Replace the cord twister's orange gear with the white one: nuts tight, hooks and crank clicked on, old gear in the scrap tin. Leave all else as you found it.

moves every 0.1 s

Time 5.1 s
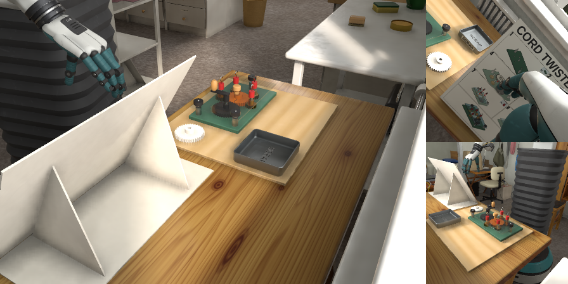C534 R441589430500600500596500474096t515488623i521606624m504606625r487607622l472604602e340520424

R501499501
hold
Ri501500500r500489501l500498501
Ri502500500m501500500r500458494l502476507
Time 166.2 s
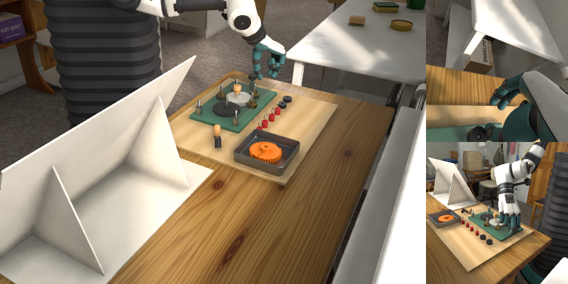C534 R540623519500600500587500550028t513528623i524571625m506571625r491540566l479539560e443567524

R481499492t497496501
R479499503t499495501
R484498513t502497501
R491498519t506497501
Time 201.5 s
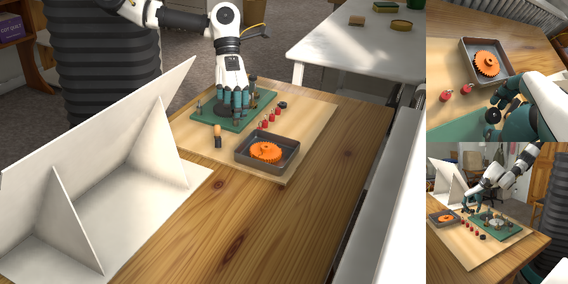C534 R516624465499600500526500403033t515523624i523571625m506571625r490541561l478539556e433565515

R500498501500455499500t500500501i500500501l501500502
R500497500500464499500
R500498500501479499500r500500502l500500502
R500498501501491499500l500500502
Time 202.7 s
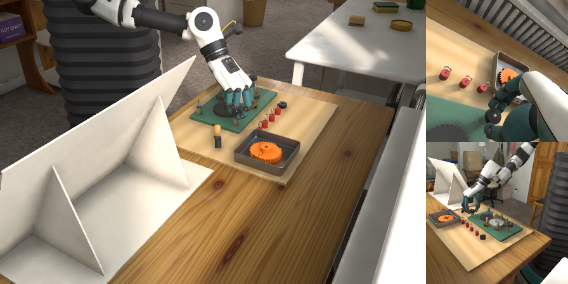C534 R516623465500600500568500427022t514528625i524564626m506566625r490540566l479539560e422561506

R500499501500528500500t504529489i498486495m499487495r500500497l500500497
R501498501500540500500t504530487i498485494m499487494l501500497
R501498501500546500500t506529489i498485495r500500497
R501498500500545501500t509528489m500487495r500500497l501501498
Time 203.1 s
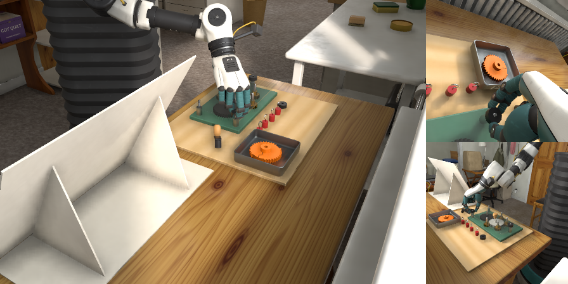C534 R516624465501600501527500404016t508532623i524561625m506564624r491540563l479539557e432565514

R501497501499539501500t512525491i497488496m500488495l501500498
R500497501499527501500t514519494i497492497m500492497r500500497l500500498
Rt513514497i498496499m500493498l500500498
R497498500500504500500t513509498i499498499m500494498r499500497l500500498
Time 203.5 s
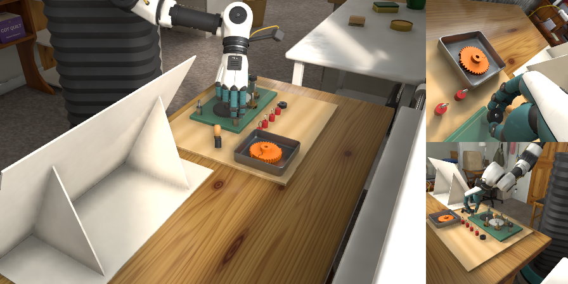C534 R517624465500600500488500401016t509532624i524560625m506565625r491540559l479540554e444564520

R497498500t510507499i499499500m500495499r499501498l500501498
Rt508505499i499500500m499496499
Rt505504499m500497499
Rt500502500i500499500m500499500
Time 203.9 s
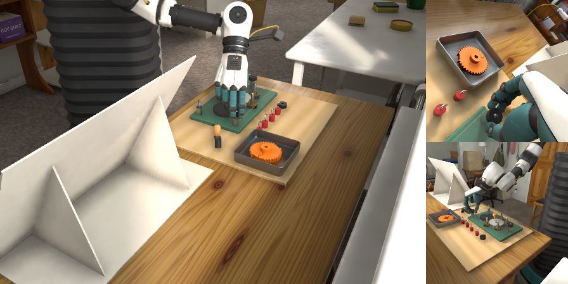C534 R517623465500600500487500401019t513530624i524562625m506565625r490541558l478541552e444564520

Rt498500500i500500499m501501500r500499501l500499501
Rt499498500i500503500m500503500
R499497501t499496500i500505500m500506500
R501486503500495500500t501492499i499509500m500507500r500500502l500500502
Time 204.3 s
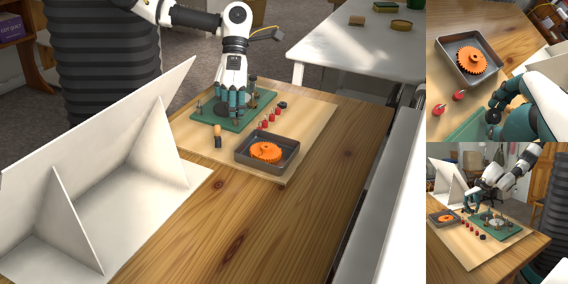C534 R516623465500600500487500401027t512526625i525566625m507570626r490540559l478540553e444564520

R506475506500490500500t502494500m500503500r500500505l500500503
R516478515500485500500t503497500i499504500r500501504l501500503
R527490523500483500500r500500503l500500503
R534498530500482500500r500500502l500500502
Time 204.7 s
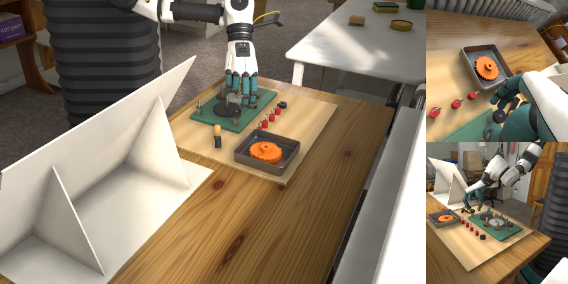C534 R524617471500600500508500400035t514522624i524571625m507572625r490540563l478540557e443565520

R535498530500482500500r500500502l500500502
R534499529500482500500r500500502
R534498528500482500500
R534498529500482499500l501500501
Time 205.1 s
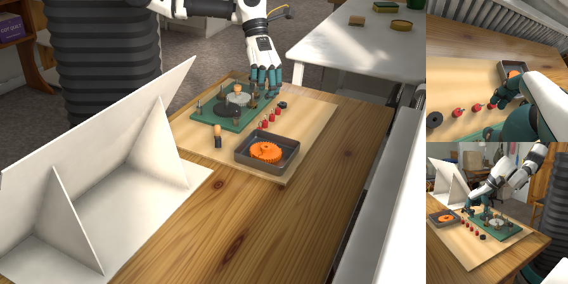C534 R538617483499600500533500406035t515522624i524571625m507572625r490540565l478540559e451565529

R534499529500482499500
R530503526500483499500l501499501
R525508522500485500500
R514515514500491500500
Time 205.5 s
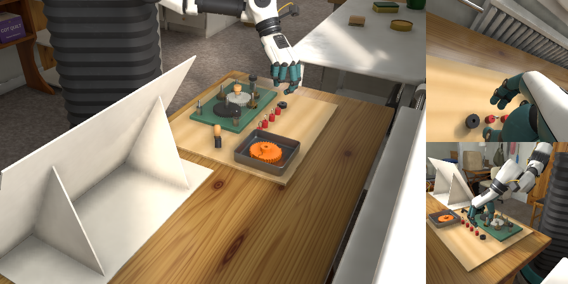C534 R550620493499600500553501415035t515522624i524571625m507572625r490540566l479539560e458563535

R506518507500494499500r500501500
R500513502500484499500
R499504501500469499500
R498498499500460499500
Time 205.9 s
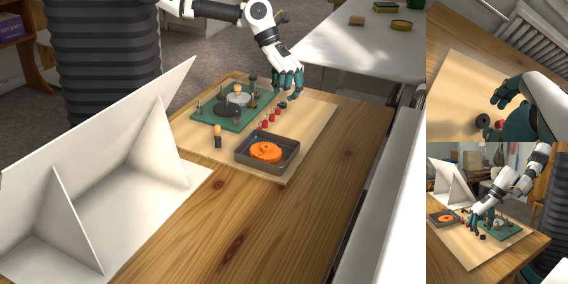C534 R551625494499600500575500434035t515522624i524571625m507572625r490540566l479539560e457564534

R498497500500458499500
R499497500500458500500
R500498501500458500500
R500497501501458500500
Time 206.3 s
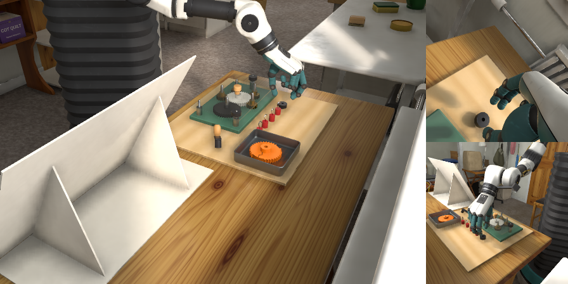C534 R550625493499600499599501486035t515522624i523571625m507572625r490540566l479539560e453563525

R499497501501460499500
R499497501501466499500
R499497501501475500500
R499497501501485500500
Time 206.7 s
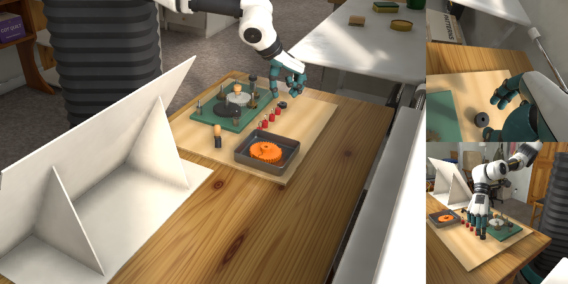C534 R551625493500600500596500528035t515522624i523571625m507572625r490540566l479539560e458557518

hold
R498497501500499500500
hold
hold
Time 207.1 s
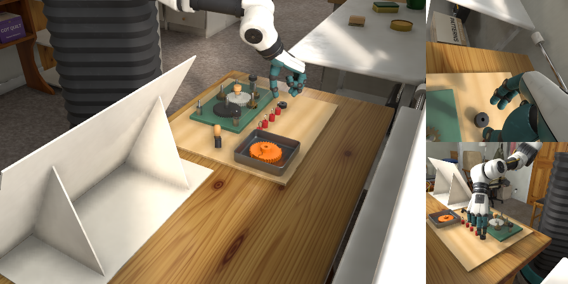C534 R550624493500600500595500531035t515522624i523571625m507572625r490540566l479539560e459556518

R499510501
R499520501
R498522502
R498515502
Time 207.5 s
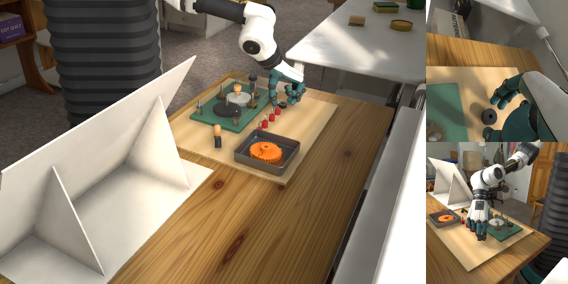C534 R550632493500600500595500530035t515522624i523571625m507572625r490540566l479539560e463554519

R498507502
hold
R499498501
hold
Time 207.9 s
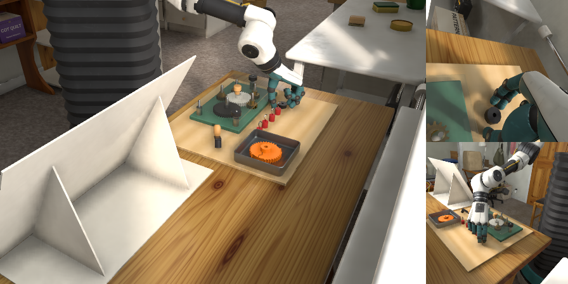C534 R550633493500600500595500530035t515522624i523571625m507572625r490540566l479539560e464553520

hold
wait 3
R498497501
Rt501501500
hold
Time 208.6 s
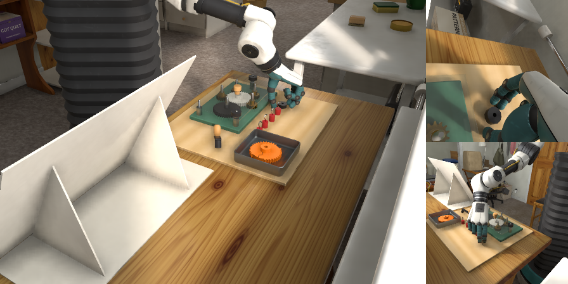C534 R550633493500600500595500530034t515523624i523571625m507572625r490540566l479539560e464553520

hold
Rt500505500i500496500m500495500
hold
Rt500505500i500496500m500494500
Rt500504500i500496500m500495500
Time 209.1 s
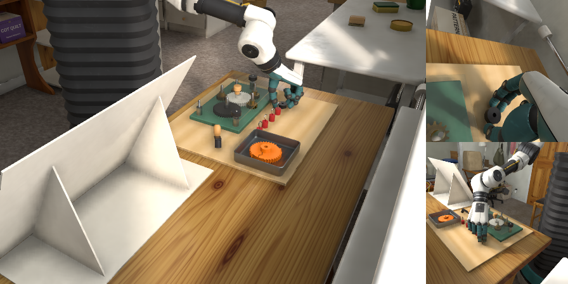C534 R550633493500600500595500530024t515528624i523567625m507566626r490540566l479539560e464553520

Rt500504500i500496500
Rt500505499i500498500m500497499
Rt502521492i499491497m499490495r500500498l500500498
Rt504533485i498484494m499484492r500500497l500500497
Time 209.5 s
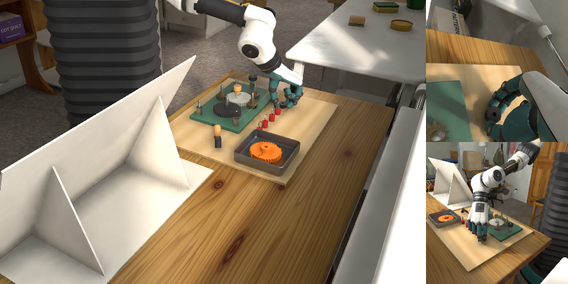C534 R550633493500600500595500530017t516532623i524565625m506562624r490540565l479539559e464553520

R498496501t503529488i498485495m499486494r500500497l501500497
R498487501500497500500i497483494m499486494r500500497l501501497
R498476501500492500500t502526489r500500497
R498464501500487500500t502524491i498486496m500489496r500500497l500500498
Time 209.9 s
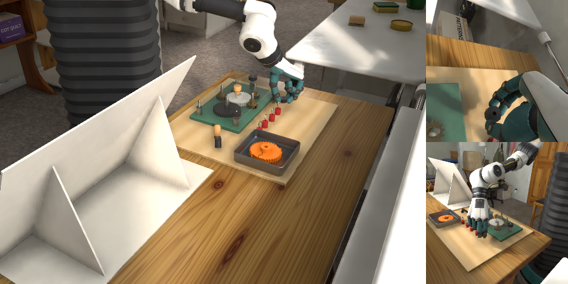C534 R550628493500600500593500537015t516533623i523565625m505560624r490540561l479540555e462554518

R495460501500483500500t501520493i499488497m501492497r500500497l500500498
R485465497500480500500t501517494i499490497m501493497l500500498
R473478494500479500500t501513496i498492498m500495498r500501497l500501498
R461489491501480500500t500509497i499494498m500496498l500501498
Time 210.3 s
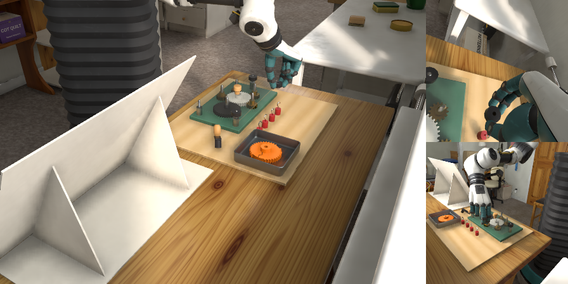C534 R543616492500600499580500560017t515532624i524565625m506562625r491541558l479540553e457553511

R455495490501480500500t500506498i499495498m500497499
R452498490501480501500m500498499r499501499l500501499
R452498490500479501500t501511497i499493498m500496498r499502499
R453498489500480500500t502519494i498490497m500492497
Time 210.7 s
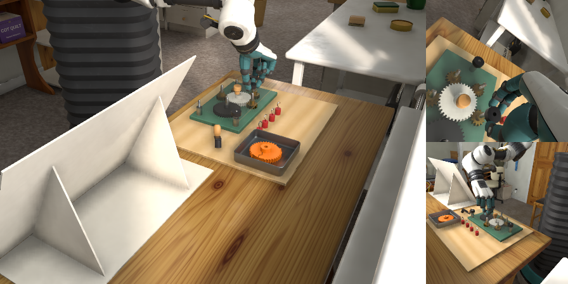C534 R525616487500600499560501580017t515531624i524565625m506562625r490542556l478541551e444551501

R453499489501480500500t503527490i498486496m499488495r500501500
R453499489501480501500t503528489i498485495m499487494
R452499489501480501500t503526490i498484495
R453498489500480500500t503524491i497485495m500489495
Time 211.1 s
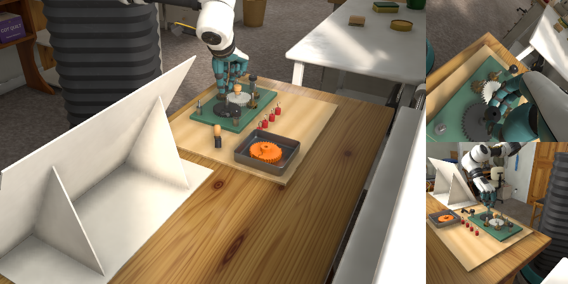C534 R506616482500600500536500593016t515532624i524564625m506561624r490543556l478541551e433546492

R455499490500481500500t503521492i498488496m500490496
R462503492500483501500t502517494i498490497m500493497r500501499
R472507494501485501500t502514496i499492498m500494498
R485505497501479501500t502512496i499493498m500495498
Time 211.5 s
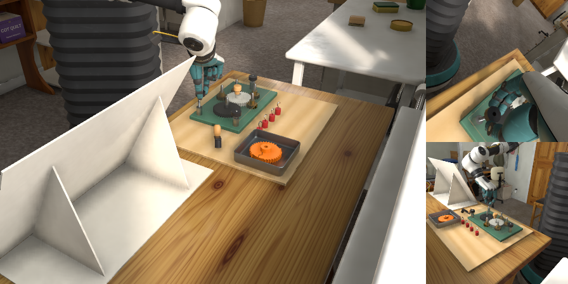C534 R492618479500600500512500599017t515532624i524565625m506562625r490543556l478541551e427542487

R494501500500470500500t501511497m500496499
R500499502500464500500t501509497i499494498
R501498502499463501500t501511497i498493498
R501498502499469501500
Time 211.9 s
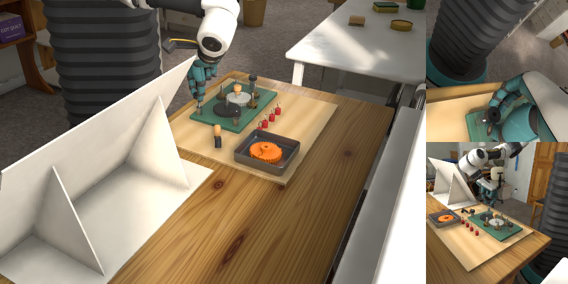C534 R492618478500600500465500594017t515531624i523565625m506562625r490543556l478541551e437548495

R500498502499476501500t502516495i498491497m500494497
R499498501500487501500t502517495i499490497m500493497
Rt502518494i499489497m500492497
Rt502519493
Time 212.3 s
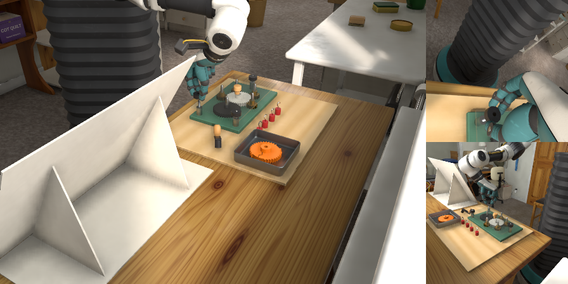C534 R492618478500600501451499587017t515532624i524564625m506561625r490543556l478541551e443550499

R499498502499500500500t502519494i498489497
Rt502517494m500493497
Rt502516495
Rt501514496i499490497m500494498
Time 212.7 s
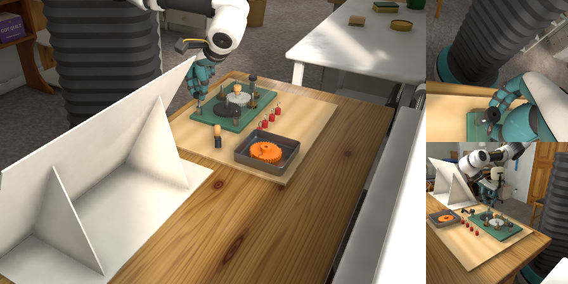C534 R492618479500600500450500587017t515532624i523565625m506562625r490543556l478541551e443550499

R500498501t501513496i499491497m500495498
R502499501t501513496
R502500502t501512497i499492498
Rm500496499
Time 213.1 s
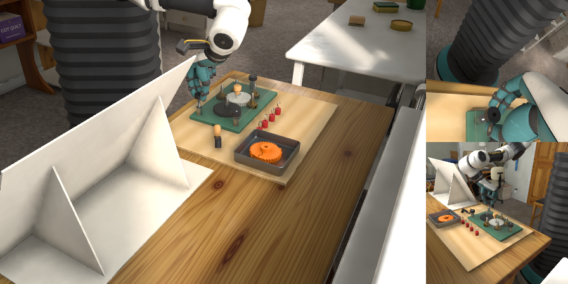C534 R493619479500600500450500587017t515531624i524564625m506562625r490543556l478541551e444550500

R500500502
R499501501t501512497i499493498
R499503501t501509497i499494498m500497498
R499504501t501506498i499495498m500498499
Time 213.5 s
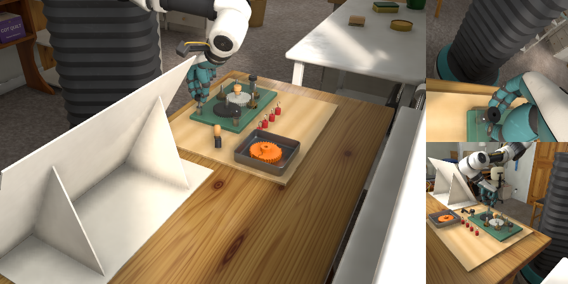C534 R493620479500600500451500587018t515531624i524564625m506562625r490543556l478541551e445550500

R499503501t501505499i499496499r500499501
Rt502507498i499495498l500500501
Rt502514496i499492498m500494498r500499502
Rt502519494i498489497m500492497r500500501
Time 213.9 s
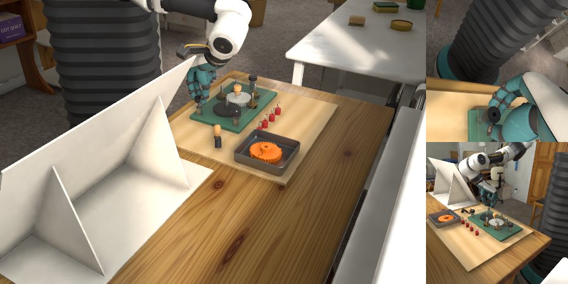C534 R493621479500600500451500587017t515531624i524565625m506562625r490542557l478541552e446550501

Rt502521493i498488496m500491496r500501499
R499499501t502519494m500492497l500500499
R498502501500502500500t502517495i499489497m500493498
R497504501500504500500t502516495i499490497m500494498
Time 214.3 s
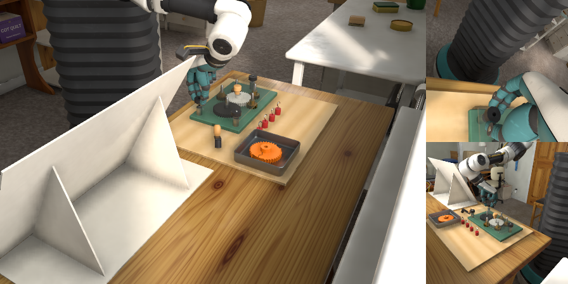C534 R493622479500600500452500588017t515531624i524564625m507562625r490543556l478541551e446551501

R497503501500509500500t502514496i499492498m500495498
R498500500500515500500t502511497i499493498m500496498
R498499500500527500500t503509498i499495499m500497499
R497499500499539499500t503507498m500498499
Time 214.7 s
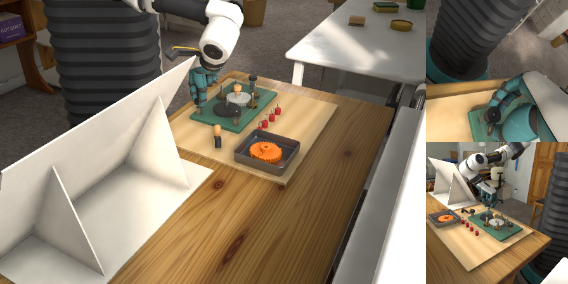C534 R493623479500600500477500597018t514531624i524564625m507562625r490543556l478541551e442549498

R497499500500546499500i499496499
R497499501500547500500t503506499l501500500
R498499501501544500500t503508498i499495498m500496499
R498499502501537500500t504513497i499493498m499494499
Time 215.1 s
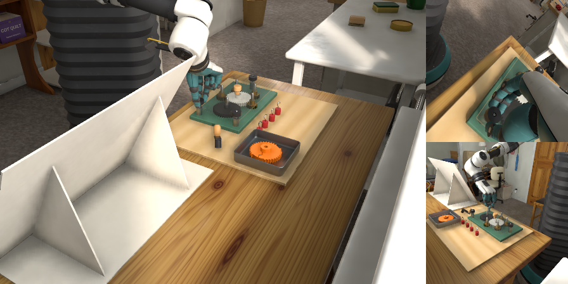C534 R492623478500600500538500593018t514531624i524564625m507563625r490543556l478541551e423542487

R498499502501523499500t504514496m499494498
R498499502500510500500i498492498
Rt504512496i498493498m500495498
Rt505511497m500496499
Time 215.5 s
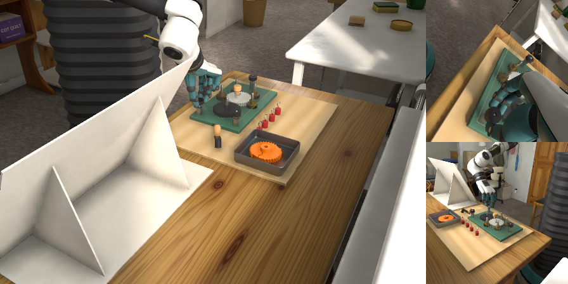C534 R492623478500600500550500586017t514531624i523564625m506562625r490543556l478541551e418538484

Rt505510497i499494498
Rt502505499i500497499m500498499
Rt499500500i501500500m500500499
Rt499498500i500502500m500502500
Rt500496500i500504500m500504500
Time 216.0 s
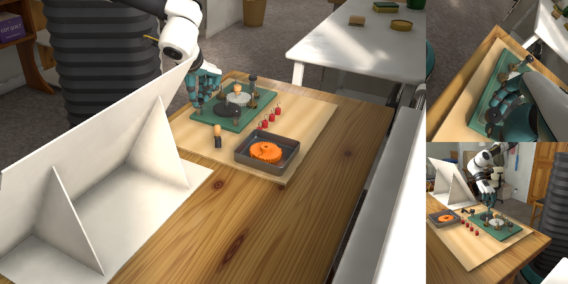C534 R492623478500600500550500586021t514529624i523566625m506564625r490543556l478541551e418538484

R498499504t501493500i499507500m500508500r500499502l500499501
R498499509i500505500m500508500r500500504l501497503
R498499514i500502500m500505500r500499504l500498505
R498499517m501501500l500499503
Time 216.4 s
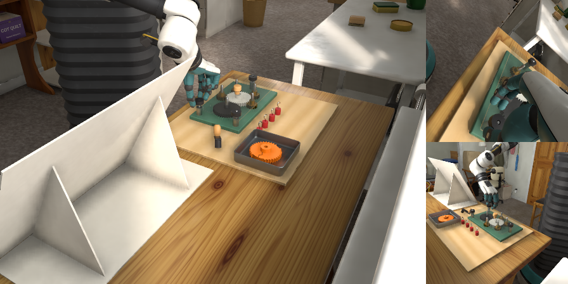C534 R491624482500600500550500586035t515522624i523571625m506572625r490542560l478539555e416537484

R502498518r500497504l500500502
R507498519t500502500r500498504l501500502
R514498516r500499505
R519498509t499507499i501500500r500500502l500500502
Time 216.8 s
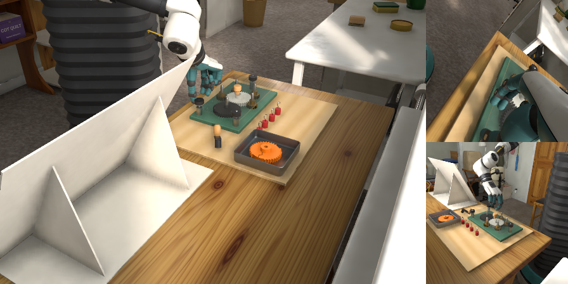C534 R494624488499600500551500586037t519519625i523571625m507571625r490540565l479539557e415539485

R521498500t497507499r500500502l500500502
R519498489t494505499
R510499481t493500500
R499500479t494497500l500500501
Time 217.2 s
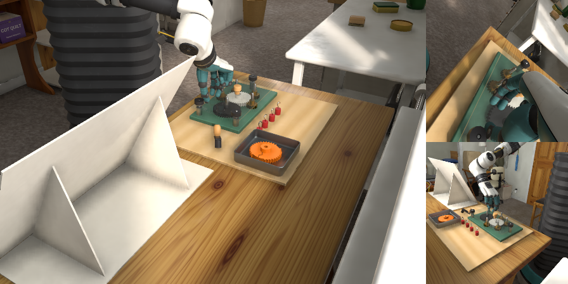C534 R499623484500600500550500586027t514529623i524571625m507571625r490540566l479539559e422544489

R488499485t496495501
R481499493t499493501
R480498504t501495501
R483498513t504495501
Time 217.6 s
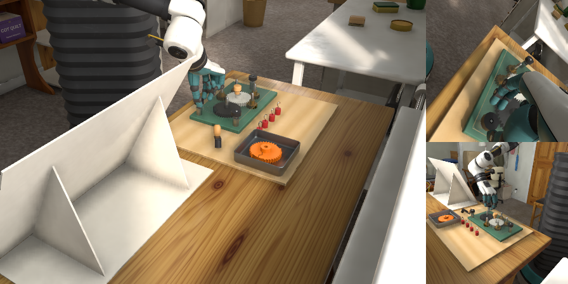C534 R493624481500600500550500587036t508520624i524571625m507571625r490540566l479539560e419540485

R491498519t507499500
R501498522t508503500
R511498519t507508500
R519498512t504510499
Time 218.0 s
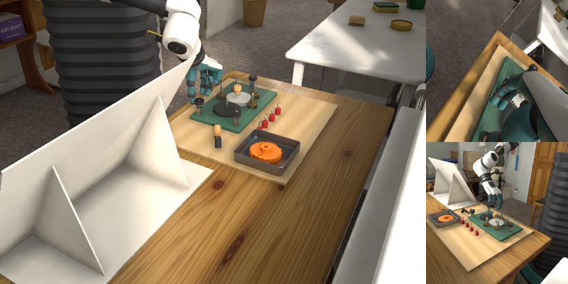C534 R493624488499600500550500586040t519516625i524571625m507571625r490540566l479539560e415539485

R521498501t500511499
R519498490500500499500t496509499
R511499482t493504500
R500500480t492498500
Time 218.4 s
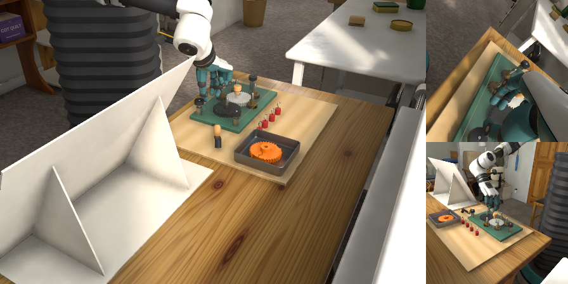C534 R499623484500600500551500586024t518532623i524571625m507571625r490540566l479539560e421544489

R489500483t493494501
R481499491t496490501
R479499502t499489502
R482499512t503490502
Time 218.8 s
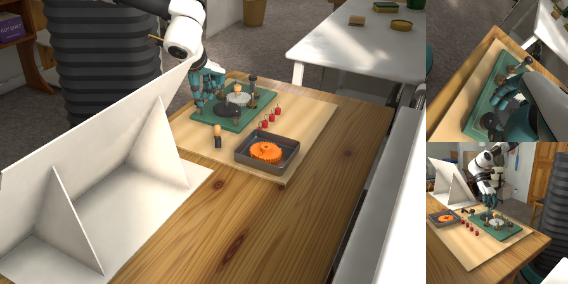C534 R494624481500600500550500586035t507521624i524571625m507571625r490540566l479539560e419539485

R490498520t507495501
R500498523t509500501
R511498519t508506500
R519498512t505509500
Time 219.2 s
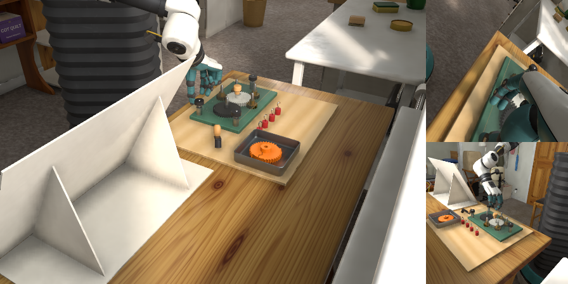C534 R493623488500600500550500586043t519514625i524571625m507571625r490540566l479539560e415539485

R522498501t501512499
R519498490t496511499
R511499482t492506499
R500500479t490499500
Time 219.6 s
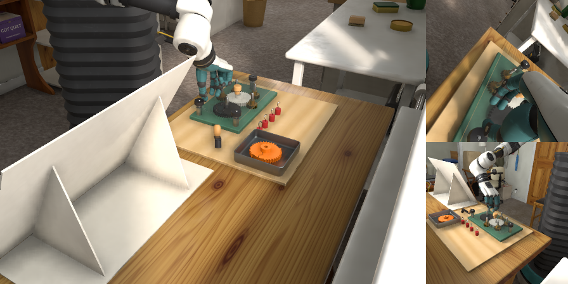C534 R499623484500600500551500586024t519532623i524571625m507571625r490540566l479539560e421544489

R489500483t492494501
R480499490t495490502
R478499501t499489502
R480499512t503490502
